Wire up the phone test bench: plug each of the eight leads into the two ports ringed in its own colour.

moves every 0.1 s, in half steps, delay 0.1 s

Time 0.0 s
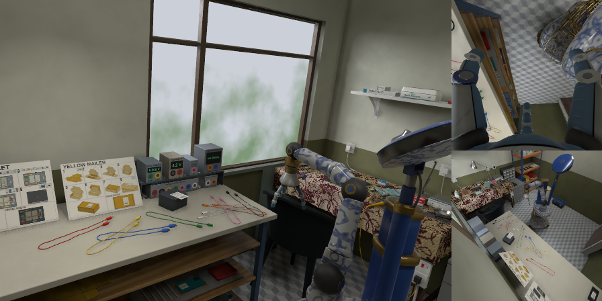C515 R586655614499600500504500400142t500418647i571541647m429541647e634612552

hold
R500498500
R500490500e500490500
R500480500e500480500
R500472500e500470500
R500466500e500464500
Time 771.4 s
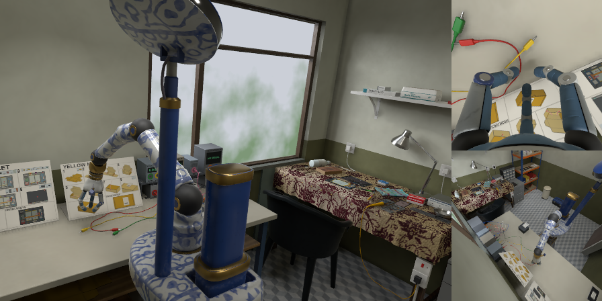C515 R357679609485599497403486522030t500477647i520511647m480511647e424576571

R493482462496478487500e477504475
R497490483499490493500
hold
hold
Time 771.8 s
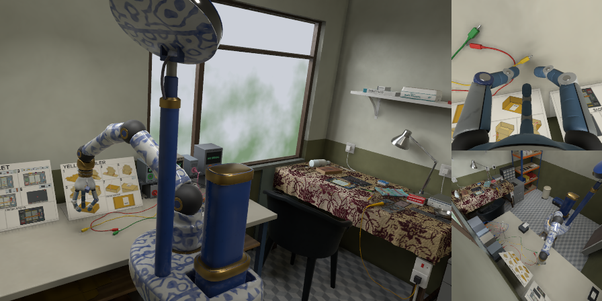C515 R356675601496600494400496503030t500477647i520511647m480511647e419576565

hold
hold
R500502500t500501500
R500512500t500502499i498499499m502499499
R501522501t500506498i493496497m507496497
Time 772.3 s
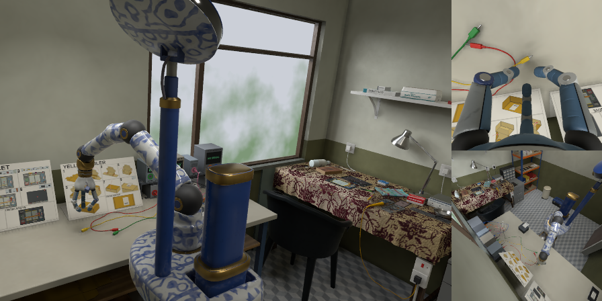C515 R356675601496600494400497503030t500477647i520511647m480511647e419576565

R503536500499500501500t500501500i499499500m502499500
R503544500t500505499i494497498m506497498
R500546500t500499501i502501501m498501501
R500542500t500503499i496498499m504498499
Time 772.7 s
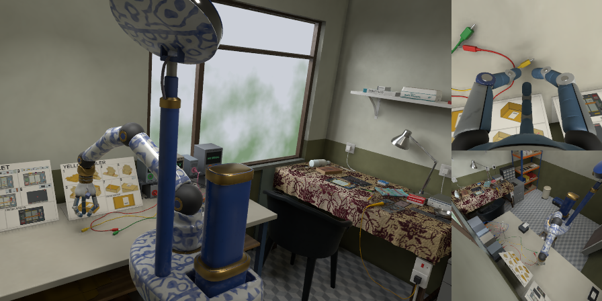C515 R356683601496600494400496503019t500482646i515509645m485509645e418579567

R500534500t500498501i503501502m497501502
R503526500
R501514501
hold
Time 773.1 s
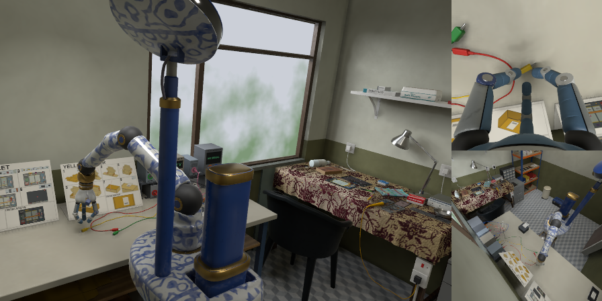C515 R356690601496600494400496503023t500481646i517509646m483509646e416583568

hold
hold
R499510499
R496522501
R494530503501498499500
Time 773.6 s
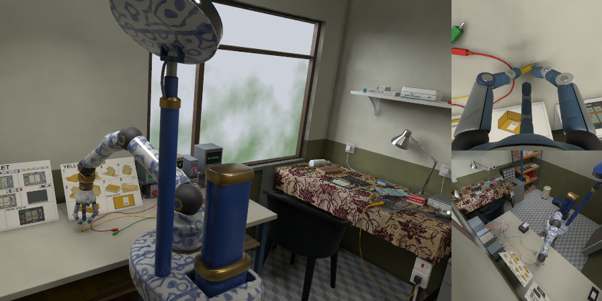C515 R356691601496600494400496503024t500480646i517510647m483510647e415584568

R494530503
R496528501
R496524501
R497518500
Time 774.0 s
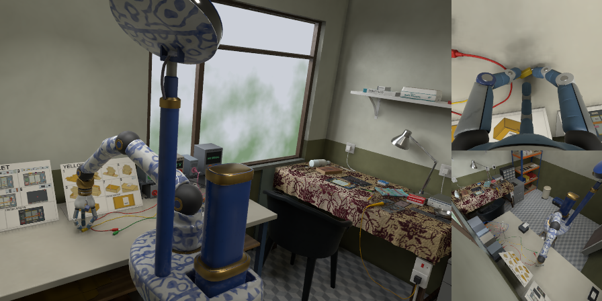C515 R355698601497600494400497502024t500480646i517510647m483510647e413589569

R499514499
R501512499
R501512499
Ri500501500
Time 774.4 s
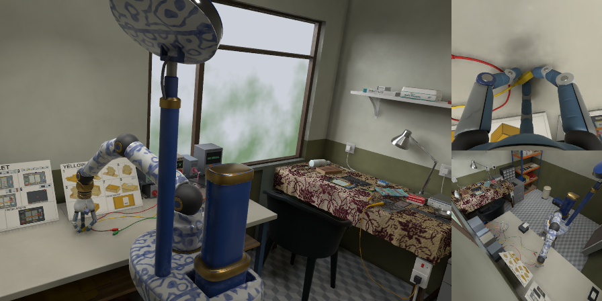C515 R354701601496600494400497502024t500480646i518510647m483510647e412591570

R501508501
hold
hold
Rt500504500i498499501m504498500
hold
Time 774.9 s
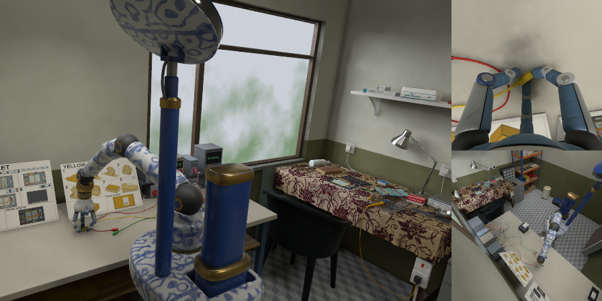C515 R354701601496600494400496502024t500480647i517509645m483510647e412592570

hold
Ri497499501
Ri500501500m502499499
Rt500504498i496498498m506497497
Rt500506497i494497497m507496496
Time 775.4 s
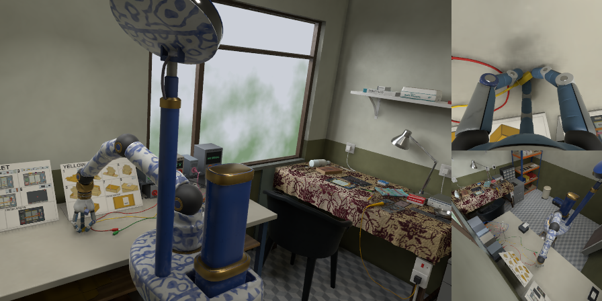C515 R354701601496600494400496502017t500484647i516509646m487507646e412591570

R503506503
hold
Rt500504499i495497499m505497498
hold
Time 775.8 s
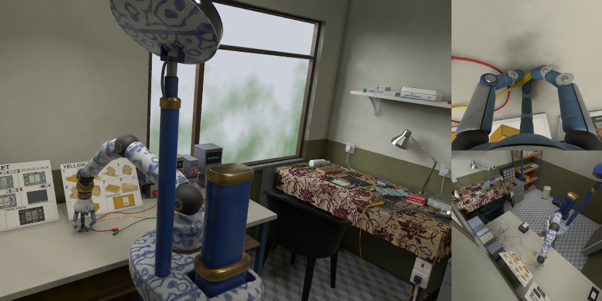C515 R354701601496600494400496502014t500485646i515508644m488507645e412592570

Ri496498500
R503504503492500503500
R503504503479500510500
R504504504472500517500
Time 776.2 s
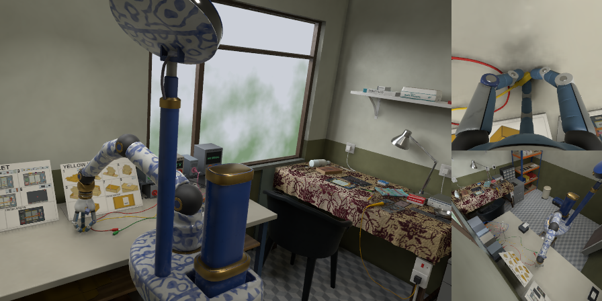C515 R354701601495600492400495502014t500485646i514508645m488507646e413592571

R504502504468500521500t500504498m506496497
R503500506466500520500
R503500506466500520500
R501500504466500523500
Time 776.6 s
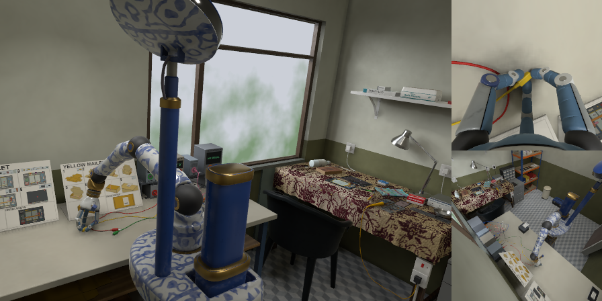C515 R355701602483594470401484505013t500486646i514508646m489507646e421596584

R503500506466502523500
R503500506466502523500
R503500506468500521500
R503500506466500520500
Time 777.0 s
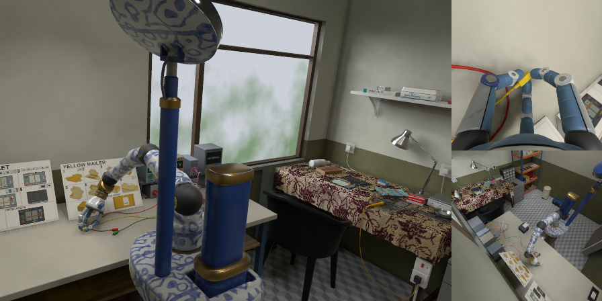C515 R355701602468578447406469512013t500486646i514508645m489507646e429606594

R503502506466500520500
R503504506468500521500m505494497
R503504503468500521500
R501504501473500516500
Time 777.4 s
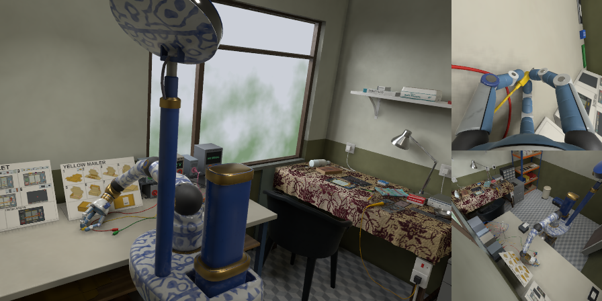C515 R355701603458558430411459520011t500486646i511506644m489507646e434622600

R501502501486502509500
Rt500502499i501500500m502495498
Rt500501500i502501501m501496499
Rt500502499
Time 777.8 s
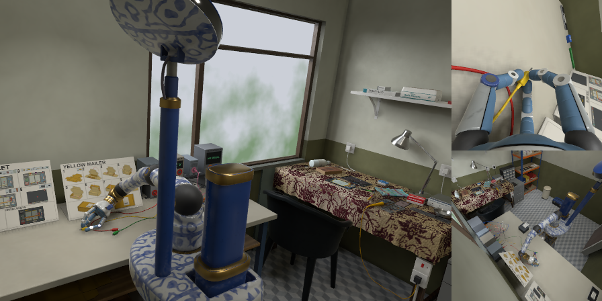C515 R356701603455548425413456524011t500485646i511506644m489507646e435631601

Rt500505498i499500499m503494497
Ri497499498m504494496
Rt500506497i496498498m505493496
Rt500506498
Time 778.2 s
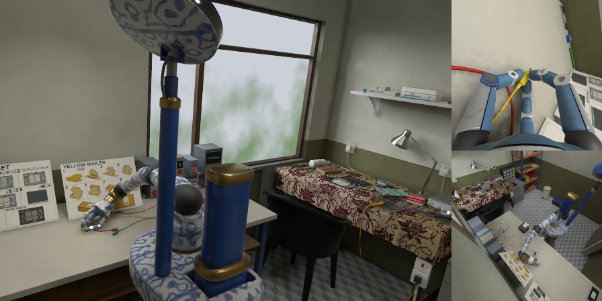C515 R356701603455548425413456524010t500485646i511506643m489507645e435631601

R500498500
R500494500
R500490500
R500486500
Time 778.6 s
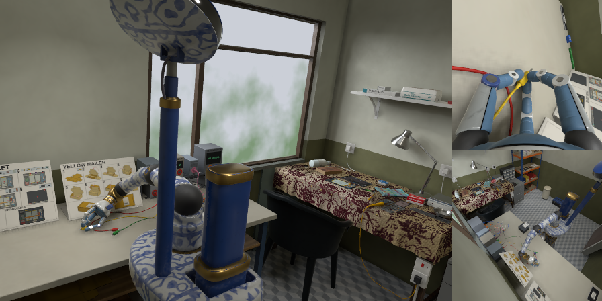C515 R356700603455548425413456524009t500486646i508505643m489507645e435631601

R500482500
R500478500
R500476500
R500476500
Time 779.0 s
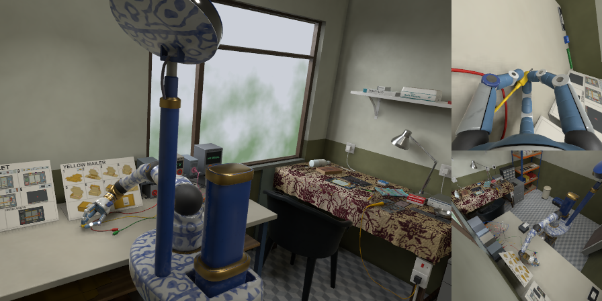C515 R355696603454548425413456524009t500486646i508505643m489507645e436627601

R500482500
hold
hold
hold
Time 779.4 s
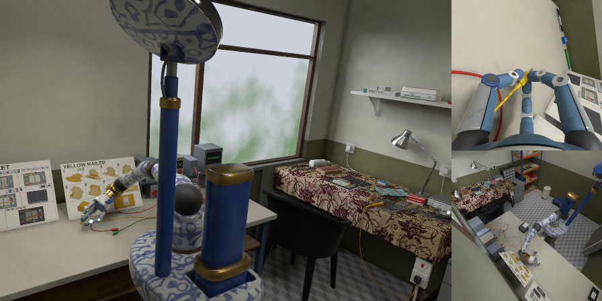C515 R355693603455548425413456524009t500486646i508505643m489507645e436624602

hold
R504496501500504500500
R508492500501512499500
R516488501501522499500
R520484500503528497500t500507497
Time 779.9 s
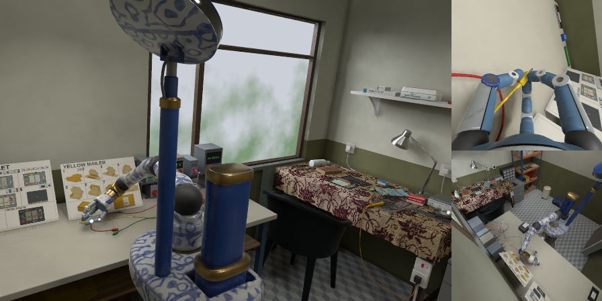C515 R356692603450549428415456529009t500486646i508505643m489507645e439621603

R523482500503530497500t500508496i498498499m507491496
R525480500503534497500t500510495i496497498m508490495
R525480500503534497500t500509495m509490494
R525480500503534497500t500510495i496498498m510489493
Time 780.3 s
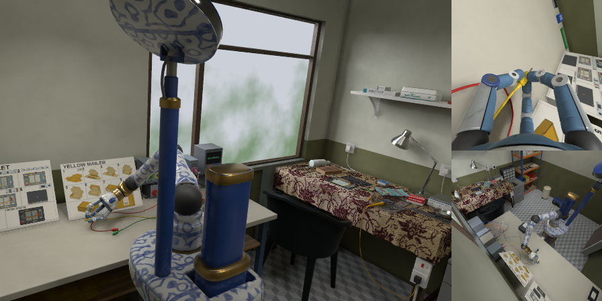C515 R361689604435551443424457548007t500486646i507504642m489507646e451606606

R525480503500534497500t500509496i498500499m509490494
R530482507500534497500
R534482514501532496500m509489493
R541482521501534496500e561464493
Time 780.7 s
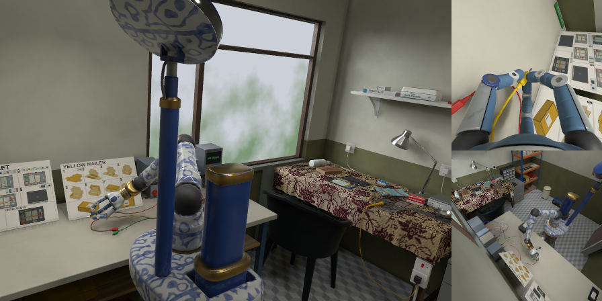C515 R366686605425553460436458564007t500487646i507504642m489507646e464595606

R544482527500534497500
R548484531500534497500
R550484535501532496500
R551482537501534496500
